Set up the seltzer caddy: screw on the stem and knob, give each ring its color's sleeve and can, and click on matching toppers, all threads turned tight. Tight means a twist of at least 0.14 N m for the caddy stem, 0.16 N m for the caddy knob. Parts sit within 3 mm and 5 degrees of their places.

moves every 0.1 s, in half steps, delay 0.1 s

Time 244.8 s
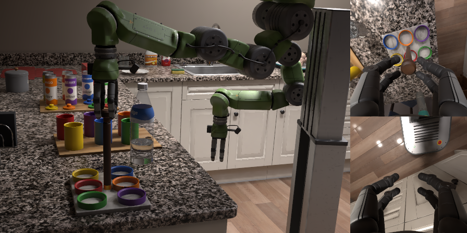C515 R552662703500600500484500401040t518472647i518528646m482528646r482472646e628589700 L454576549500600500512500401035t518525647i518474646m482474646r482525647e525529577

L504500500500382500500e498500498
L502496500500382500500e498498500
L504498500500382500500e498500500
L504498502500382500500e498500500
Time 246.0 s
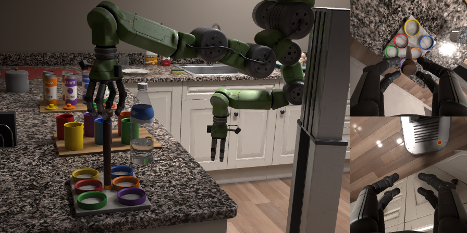C515 R551662703500600500484500401040t518472647i518528646m482528646r482472646e628588700 L454576549500600500544500590035t518525647i518474646m482474646r482525647e525530577

L504498502500384502500e498502500
L504498502500398502500
L504498502500420500500e502492502
L502496502500454500500
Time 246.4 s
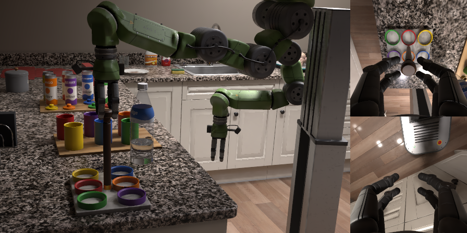C515 R551662703500600500484500401040t518472647i518528646m482528646r482472646e628588700 L454576549500600500465500594035t518525647i518474646m482474646r482525647e525529577

L502498502500482500500
L502498502
hold
Lt500497500i500503500m500502500r500497500
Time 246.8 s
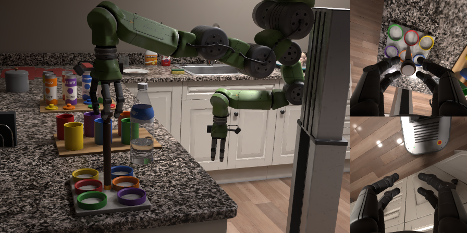C515 R551662703500600500484500401040t518472647i518528646m482528646r482472646e628588700 L454576549500600500446500584035t518525647i518474646m482474646r482525647e525528577

L504498502500504500500t500491500i500508500m500508500r500492500
L504498502500506500500t500490500i500511500m500511500r500490500
L502498502500506500500t500492498i500511497m500511497r500489497
L502498502500510500500t500498500i500501500m500501500r500499500
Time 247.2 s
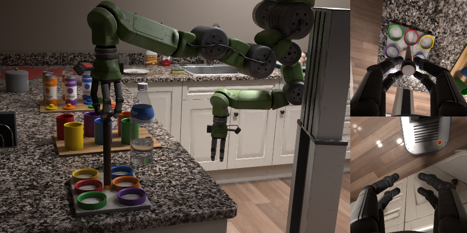C515 R551662703500600500484500401040t518472647i518528646m482528646r482472646e628588700 L454576549500600501449500586017t518516647i518483647m482482646r482517647e525528577

L502498502500528500500t500498500i500502500m500502500r500498500
L504498502500548500500t500491497i500512496m500512496r500488496
Re500500500 L504498502500576500500t500484493i500523490m500523490r500476490e496522500
L502498500500600502500
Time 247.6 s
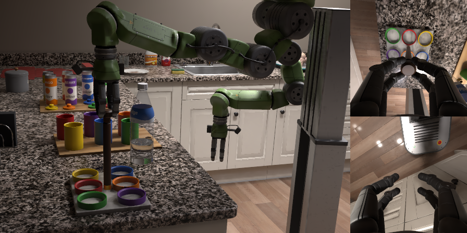C515 R551662703500600500484500401040t518472647i518528646m482528646r482472646e628588700 L455576550500600500481500598007t519511645i518488645m482487645r482512645e524531577

L502496500500612502500t499494497i500511495m500511496r500489495
L502496502500616500500t499495498i500509496m500508497r500490496e496508500
L502496502500616500500t499496498i500508497m500507497r500492496e496500500
L502498502500616500500t499497499i500507498m500506498r500492497e496498500
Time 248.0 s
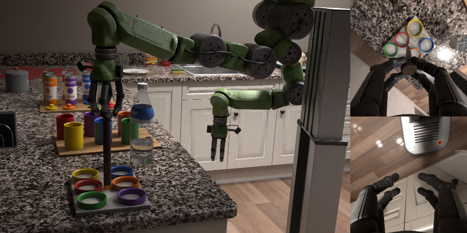C515 R551662703500600500484500401040t518472647i518528646m482528646r482472646e628588700 L455576549500600500559500580007t519511645i518488645m482488645r482513645e524534577

L502498500500616500500i500505498m500504499r500493498e498498500
L502498502500616500500t499497499r500494498
L502498502500614500500t499498499i500504498m500503499e496502500
L502498502500614500500r500495498e498498500
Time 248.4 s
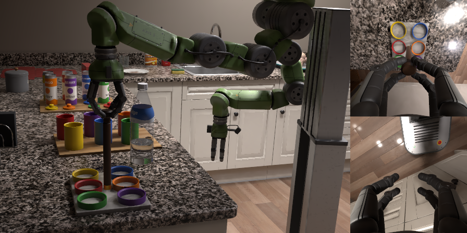C515 R552662703500600500484500401040t518472647i518528646m482528646r482472646e628588700 L455576550500600500598500520008t519512646i518488645m482487645r482513646e524534577

L502498500500616500500t499499499i500503499m500502499e498496500
L502498500500616500500e498500500
L502498500500616500500t499497499i500504499m500503499r500494498e498502500
L502498500500616500500t499495499i500507498m500506498r500492497e498500500
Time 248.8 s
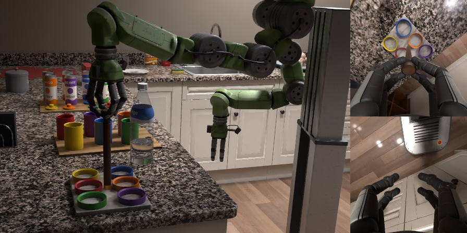C515 R552662703500600500484500401040t518472647i518528646m482528646r482472646e628588700 L455576550500600500581500441009t519512645i518488645m482487645r482513646e524534577

L502498500500616500500t499494498i500508497m500507497r500490496e498498500
L502498500500614500500t499495498r500491497
Re498502500 L502498502500616500500t499497498i501506497m501505498r501494497e500498500
L502498502500616500500t499499499i501504498m501503499r501495498e500494500
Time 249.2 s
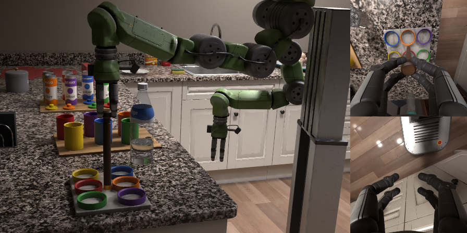C515 R552662703500600500484500401040t518472647i518528646m482528646r482472646e628588700 L455576549500600500510500401008t519511645i518487645m482487645r482513645e524535577

L502498502500616500500m501502500r501496499e498496500
L502498502500616500500t499497499i501506498m501504498r501494498e496500500
L502498502500616500500t499495498i501509497m501507497r501491497e500500500
L502498502500616500500i501509497m501508497
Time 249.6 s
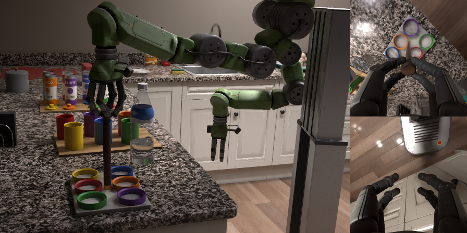C515 R552662703500600500484500401040t518472647i518528646m482528646r482472646e628588700 L455576549500600500433500426009t519512645i518487645m482487645r482513645e524534577

Re498502500 L502498502500616500500m501507497e500500500
L502498502500612500500t499496499i501508497m501507498r501493497
L502498502500598500500
L502498500500580502500t499497499i501507497m501506498r501494497
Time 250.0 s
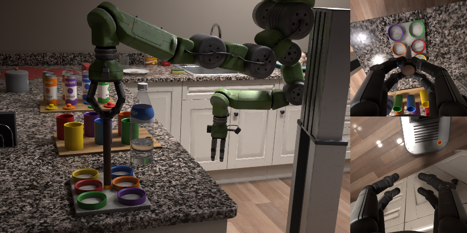C515 R552662703500600500484500401040t518472647i518528646m482528646r482472646e628588700 L454576549500600500400500506008t519511645i518487645m482487645r482512645e523535577

L502498500500546502500t499498499i501506498m501505498r501495498
L502498502500516500500t499499499i501505498m501504498r501496498
Li501504499m501503499r501496499
Lt499500500i501503499m501502499r501497499
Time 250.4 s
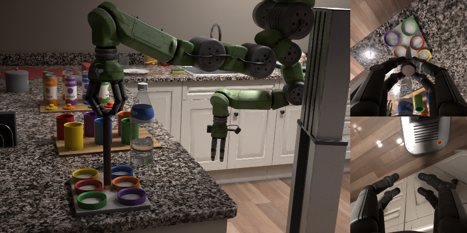C515 R552662703500600500484500401040t518472647i518528646m482528646r482472646e628588700 L455576549500600500404500527009t519512645i518487645m482487645r482513645e523537577

Li501502499m501501499r501498499
L502498502500498500500t500499500i500501500m500501500r500499500
L502496502500494500500t500500499i500500499m500501500r500501500
L504496500500486500500t500501500i500499500m500499500r500502500
L504498500500472500500t500502500i500498500m500499500r500502500
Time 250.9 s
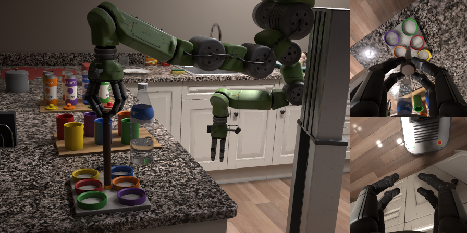C515 R551662703500600500484500401040t518472647i518528646m482528646r482472646e628588700 L454576550500600500403500524011t519513645i518486646m482485646r482514646e523536577

L504498502500436500500t500503500i500498500m500498500r500503500
L502498502500402502500t500507500i500494500m500494500r500506500
L502498502498386500500t500509500i500490500m500489500r500510500
L502496502498382500500t500508501i500490501m500492501r500508501
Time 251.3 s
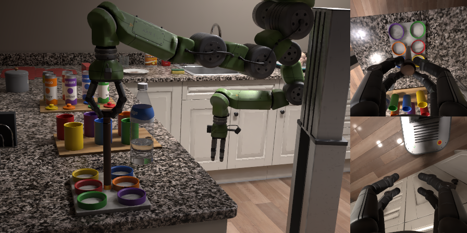C515 R551662703500600500484500401040t518472647i518528646m482528646r482472646e628588700 L454576549500600500404500472021t519519646i518481646m482481646r482519646e524534577

L502496502500382500500i500495501m500496501e504482502
L504498502500382502500
L504498500500384500500t500501500e502496500
Re500498500 L504498502500382500500e496502500
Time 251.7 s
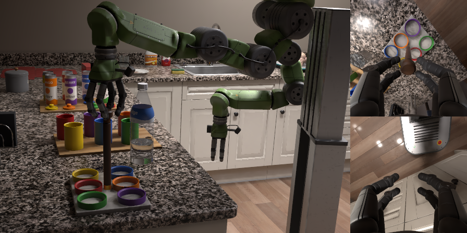C515 R551662703500600500484500401040t518472647i518528646m482528646r482472646e628589700 L454576549500600500468500405034t519525646i518475647m482475647r482525646e525529577

L502498502500382500500e494506499
L502498502500382500500
L502500500500382500500e500496500
Re500498500 L502496500500384500500e498502500
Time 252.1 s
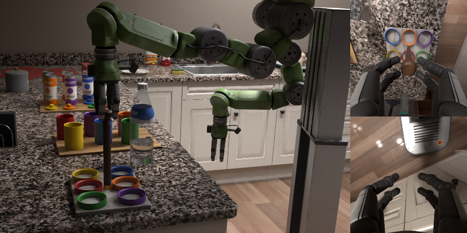C515 R551662703500600500484500401040t518472647i518528646m482528646r482472646e628589700 L454576549500600500551500414035t519525646i518475647m482475647r482525647e525529577

L504498502500382500500e496508500
L504496502500382500500
L504500502500382500500e502498500
Re500498500 L502496502500382502500e498504500
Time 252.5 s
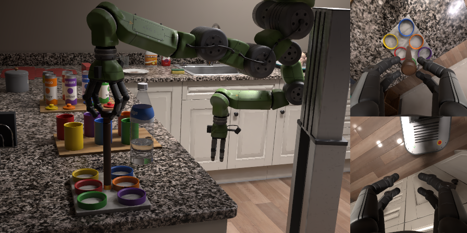C515 R551662703500600500484500401040t518472647i518528646m482528646r482472646e628588700 L455576549501600500596499471035t519525646i518475647m482475647r482525647e525529577

L502500502500382500500e498508500
L502496500500382500500e496500500
L504498500500382500500e498502500
L504498502498382500500e498500502
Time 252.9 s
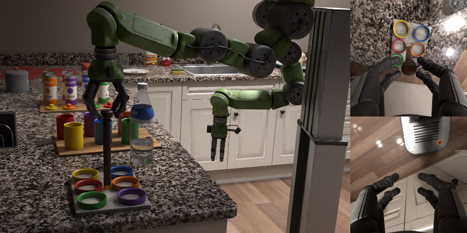C515 R551662703500600500484500401040t518472647i518528646m482528646r482472646e628588700 L454576549500600501585499553035t519525646i518475647m482475647r482525647e524530577

L504500502498382500500e498502502
L502498502500382502500e498500500
L504498502500384502500e498500500
L504496502500384500500e498500500
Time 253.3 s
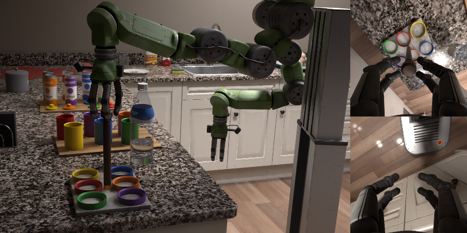C515 R551662703500600500484500401040t518472647i518528646m482528646r482472646e628588700 L454576549500600500515500599035t519525646i518475647m482475647r482525647e525530577

L502498502500398500500
L502498500500418500500
L504498502500454500500
Le502502500
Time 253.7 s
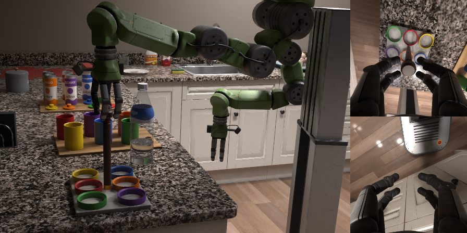C515 R551662703500600500484500401040t518472647i518528646m482528646r482472646e628588700 L454576549500600501449500586035t519525646i518475647m482475647r482525647e525528577

L502498502
hold
hold
hold
